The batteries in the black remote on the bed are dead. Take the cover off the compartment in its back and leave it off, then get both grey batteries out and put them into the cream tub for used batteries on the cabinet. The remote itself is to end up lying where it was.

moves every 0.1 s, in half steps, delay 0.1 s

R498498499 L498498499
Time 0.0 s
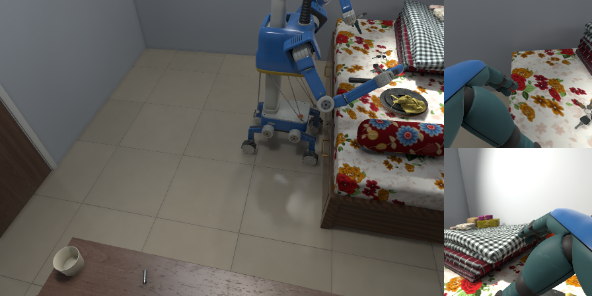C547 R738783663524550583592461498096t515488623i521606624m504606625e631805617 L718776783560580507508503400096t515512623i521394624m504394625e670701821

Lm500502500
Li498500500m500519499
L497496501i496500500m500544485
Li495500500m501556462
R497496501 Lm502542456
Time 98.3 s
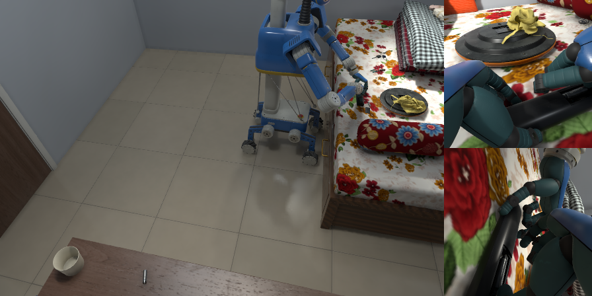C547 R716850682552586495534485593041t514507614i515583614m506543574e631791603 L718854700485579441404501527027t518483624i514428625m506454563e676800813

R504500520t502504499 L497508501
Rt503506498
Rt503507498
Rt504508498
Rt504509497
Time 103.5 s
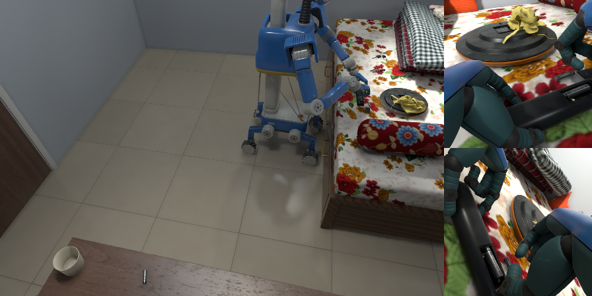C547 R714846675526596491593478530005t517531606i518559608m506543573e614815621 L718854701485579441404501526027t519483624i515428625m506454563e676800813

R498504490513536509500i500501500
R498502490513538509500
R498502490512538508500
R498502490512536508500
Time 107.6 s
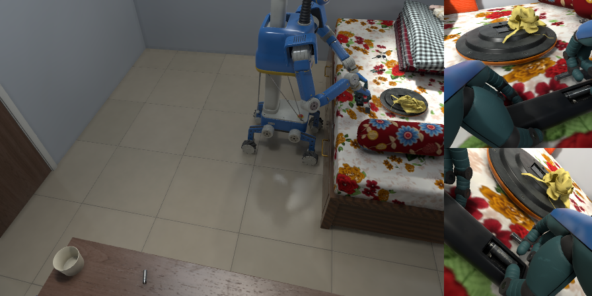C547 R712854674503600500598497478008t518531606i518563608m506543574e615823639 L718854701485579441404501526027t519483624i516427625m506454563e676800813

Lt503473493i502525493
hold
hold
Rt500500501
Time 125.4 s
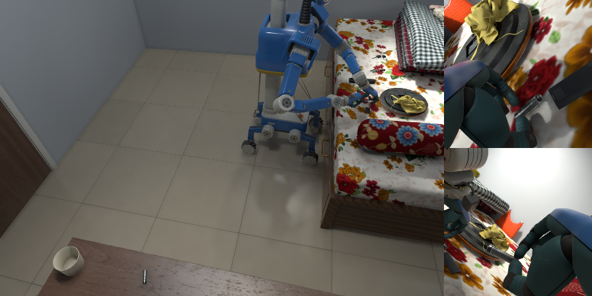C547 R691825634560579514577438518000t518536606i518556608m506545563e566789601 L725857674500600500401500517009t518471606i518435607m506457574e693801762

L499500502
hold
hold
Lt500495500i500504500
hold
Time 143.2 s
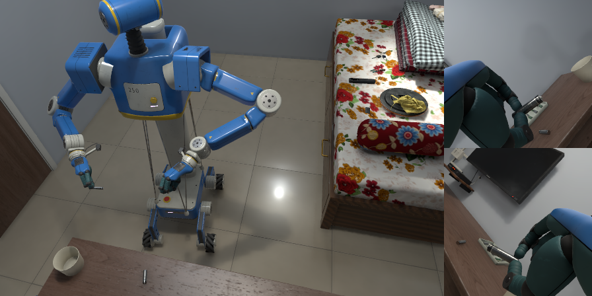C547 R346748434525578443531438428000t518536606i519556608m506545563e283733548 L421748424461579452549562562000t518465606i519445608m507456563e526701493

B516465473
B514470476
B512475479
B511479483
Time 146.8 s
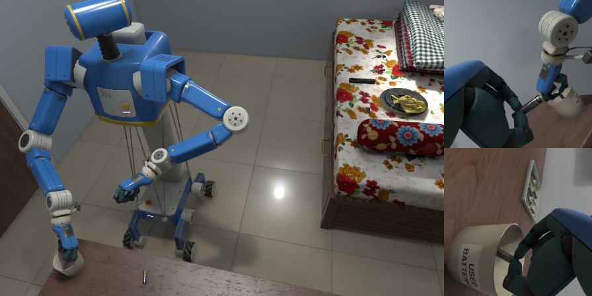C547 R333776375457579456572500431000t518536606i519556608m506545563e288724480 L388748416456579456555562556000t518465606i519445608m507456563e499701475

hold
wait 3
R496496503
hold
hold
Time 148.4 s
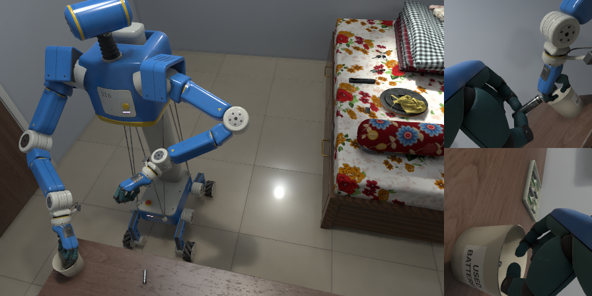C547 R333775376457579455572500431006t518532606i518561608m506545565e288724480 L388748416456579456555562556000t518465606i519445608m507456563e499701475

Rm500500506
Rm500500505
Rm500500502
Rm500500502
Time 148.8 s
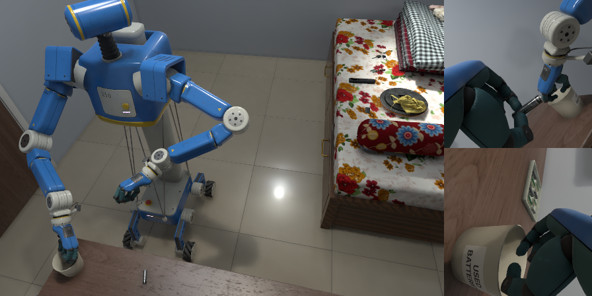C547 R333775376457579455572500431006t517532606i518562608m506544572e288724480 L388748416456579456555562556000t518465606i519445608m507456563e499701475

hold
R498482504
R499458502
R494432508500502496500
R487414522498504490500
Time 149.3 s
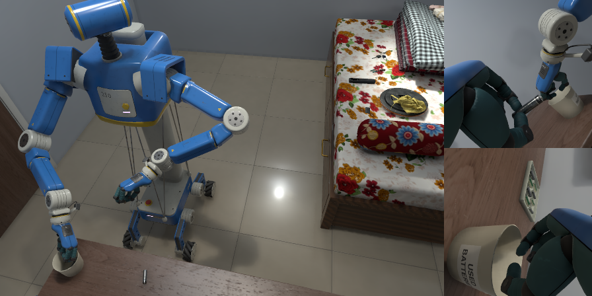C547 R333772376457579455572500431006t517532606i518562608m506543574e287723480 L388748416456579456555562556000t518465606i519445608m507456563e499701475

R472418547496506482500e437484533
R459438569494508472500
R449458584493510465500
R447470588491510464500
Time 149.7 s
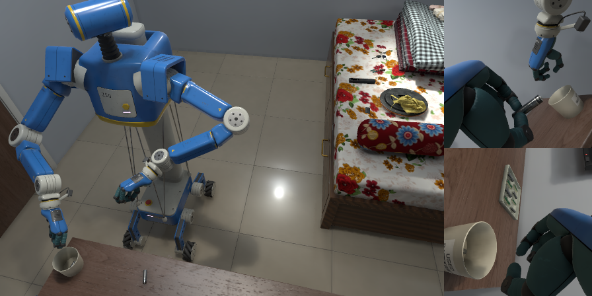C547 R328756386467583455568487428006t517532606i518562608m506543574e271722491 L388748416456579456555562556000t518465606i519445608m507456563e499701475

R447476588491510464500 L489498495498502495500
R447482588491510464500 L471502481496504487500
R448484586493510465500 L450506466496506478500
R448486586493510465500 L435510452493508470500
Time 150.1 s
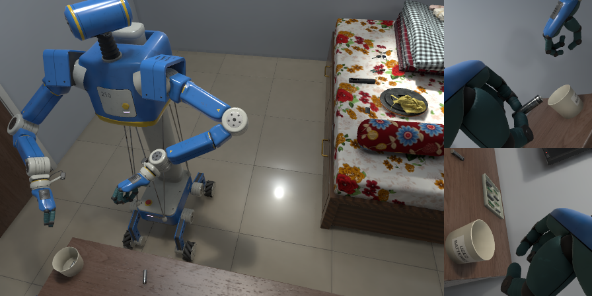C547 R318752404486586451557466425006t517532606i518562608m506543574e260725514 L384748414460580456559560554000t518465606i519445608m507456563e494701467

R448486586491510464500 L424510446491510464500
R447486588491510464500 L420510445491510464500
R449484589491510464500 L421508447491510464500e403470407
R451484589491510464500 L422510445491510464500
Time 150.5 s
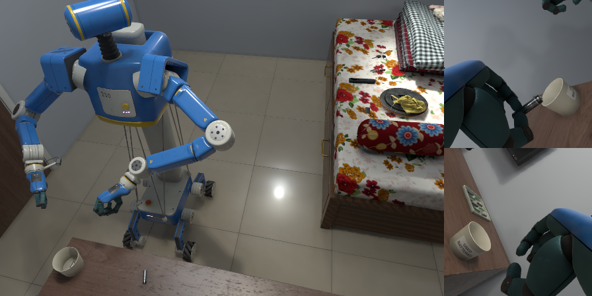C547 R308749421504584446540449424006t517532606i518562608m506543574e254724541 L369752402477585453576546546000t518465606i519445608m507456563e476698447

R456486579493510470500 L422510445491510464500
R465490561495508475500 L422510445491510464500
R479494538496504485500 L423510444491510464500
R492496516 L426514443491510464500
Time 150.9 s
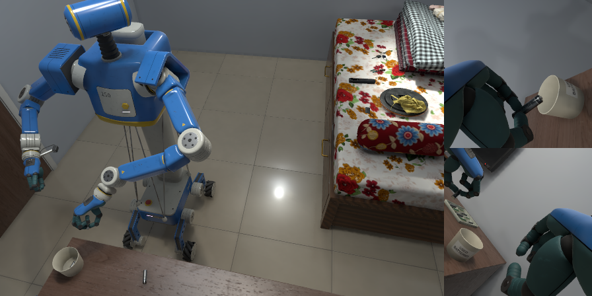C547 R301746434516580442525440424006t517532606i518562608m506543574e254720557 L356754392493586449587530539000t518465606i519445608m507456563e459693436

L427518445491510464500
L429524449492510467500e374476479
L440530459493508474500e388490491
L457540470494506481500
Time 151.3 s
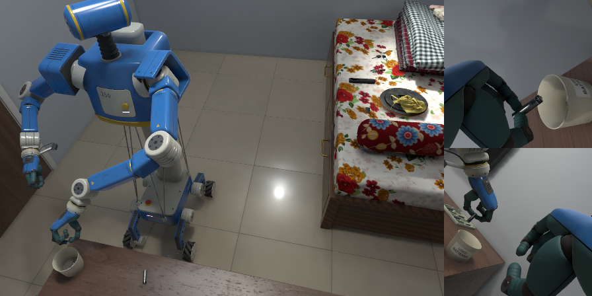C547 R299746436518579441523439425006t517532606i518562608m506543574e254719559 L341759380511582444595509531000t518465606i519445608m507456563e434688430

L477552484496504487500
L495558493
L503554499
L504542502
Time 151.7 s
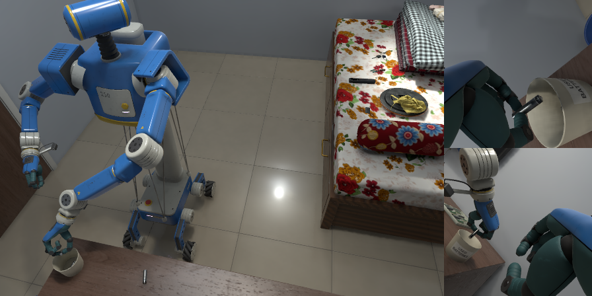C547 R299746436518579441523439425006t517532606i518562608m506543574e254719559 L334771375518578441596499528000t518465606i519445608m507456563e420694431

L504524502
L501510503
hold
hold
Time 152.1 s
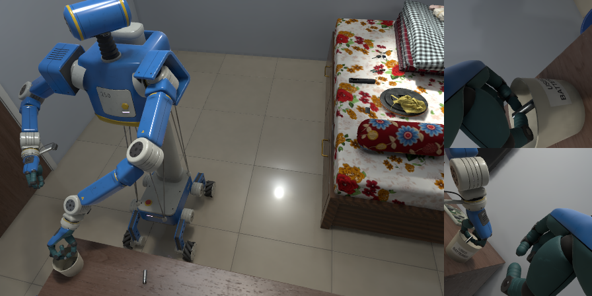C547 R299746436518579441523439425006t517532606i518562608m506543574e254719559 L334776375518579441596500528000t518465606i519445608m507456563e419697432

L504496502
hold
hold
R505498503 L505494503
R506498501
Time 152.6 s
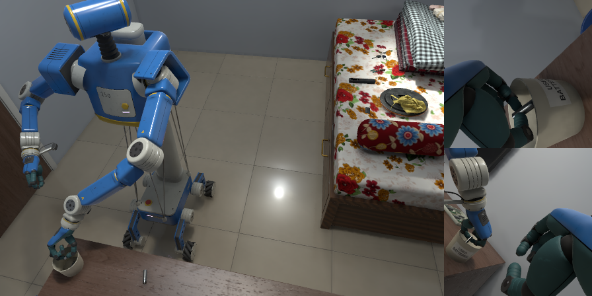C547 R299746436518579441523439425006t517532606i518562608m506543574e254719559 L334776375518579441596500528000t518465606i519445608m507456563e420697432

hold
hold
hold
Lt500498499i500503498
Lt500501500i500501500
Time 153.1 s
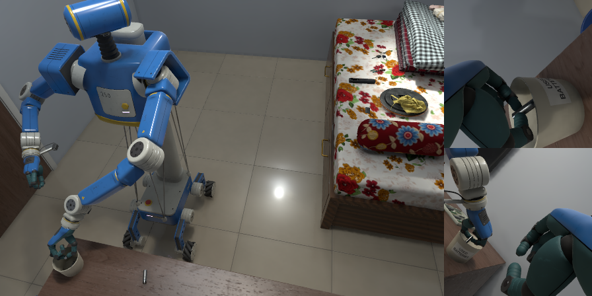C547 R300746436518579441523439425006t517532606i518562608m506543574e255720559 L335775375518579441596500528000t518465606i519445608m507456563e420697432

Lt500502500i500498500
Lt500504500i499496500
hold
Lt500502500i499495500m500500501
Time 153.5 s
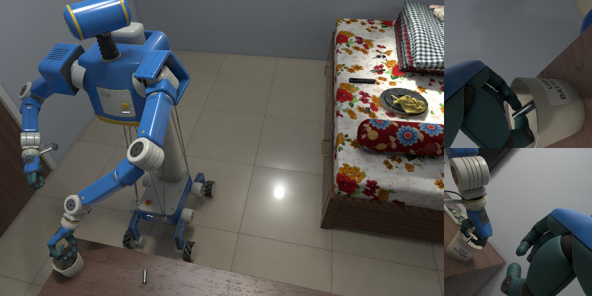C547 R300746436518579441523439425006t517532606i518562608m506543574e255720559 L335775375518579441596500528003t517467606i518443608m507456563e420697432

Lt500499500m500501506
Li500498500m500502507
Lm500501507
Lm500500506
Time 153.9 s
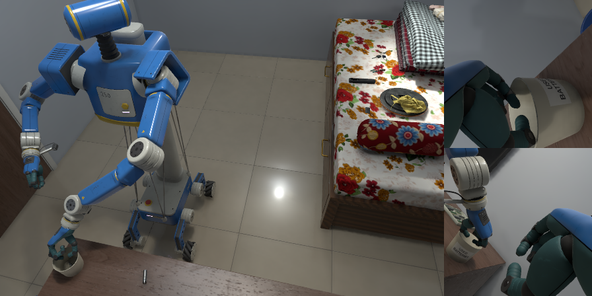C547 R300746436518579441523439425006t517532606i518562608m506543574e255720559 L335775375518579441596500528005t517468606i518439608m507457568e420697432

hold
hold
L504470502m500499501
L504442502501500503500e514456489
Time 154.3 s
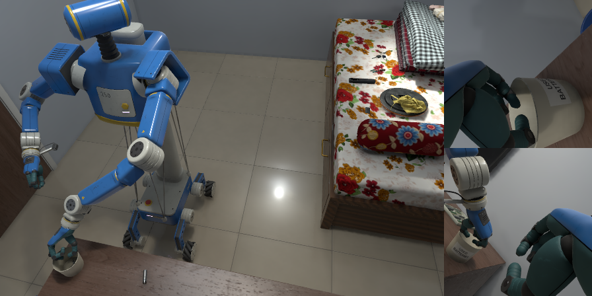C547 R300746436518579441523439425006t517532606i518562608m506543574e255720559 L335775375518579441596500528005t517468606i518438608m507457573e421696431

L509416504507496508500m500500501
L519410507516492513500
L524418510523490516500
L528436512528488521500
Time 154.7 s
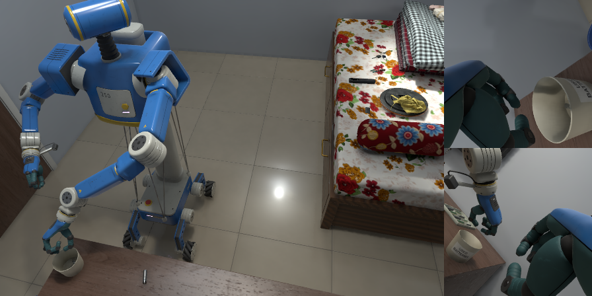C547 R300746436518579441523438425006t517532606i518562608m506543574e255720559 L336761376515582445595503531005t517468606i518438608m507457574e426686429

L530452513530486521500
L532458512530486521500
L531462513530486521500
L531460513531486522500e547476505
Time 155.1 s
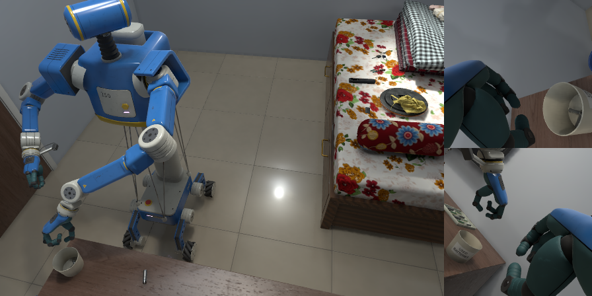C547 R300746436518579441523439425006t517532606i518562608m506543574e255720559 L342750379505594466590510542005t517468606i518438608m507457574e438679429

L531462513531486522500e542478505
Re500500500 L530462513527486522500e543480508
L526470511522490518500
L521478508518492513500
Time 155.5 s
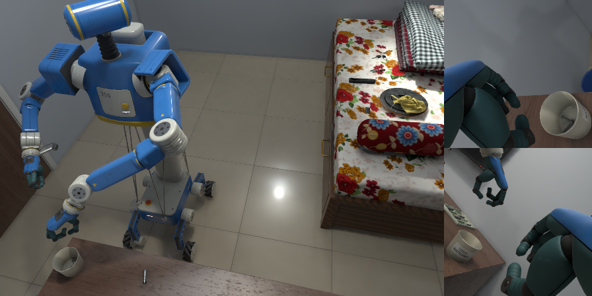C547 R300746436518579441523439425006t517532606i518562608m506543574e255720559 L347743383492599486584514553005t517468606i518438608m507457574e447675431

L511486505510496507500
hold
hold
hold
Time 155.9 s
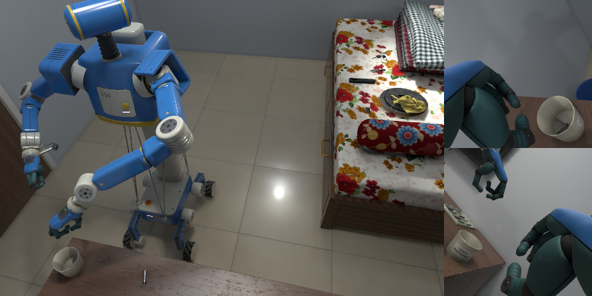C547 R300746436518579441523439425006t517532606i518562608m506543574e255720559 L349741383488599492582514556005t517468606i518438608m507457574e449674431

hold
L504498502
hold
L501500503
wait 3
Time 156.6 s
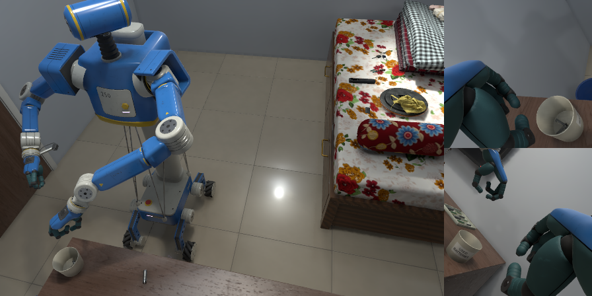C547 R300746436518579441523439425006t517532606i518562608m506543574e255720559 L349741384488599492582514556005t517468606i518438608m507457574e449674431

hold
L504496502
hold
hold
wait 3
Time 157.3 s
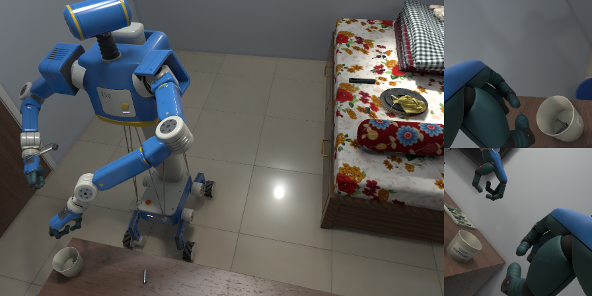C547 R300746436518579441523439425006t517532606i518562608m506543574e255720559 L349741384488599492582514556005t517468606i518438608m507457574e449674431

hold
hold
hold
hold
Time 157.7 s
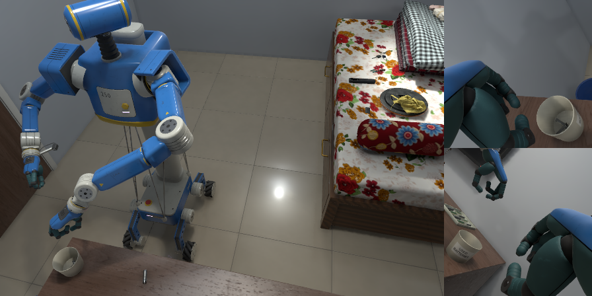C547 R300746436518579441523439425006t517532606i518562608m506543574e255720559 L349741384488599492582514556005t517468606i518438608m507457574e449674431

done
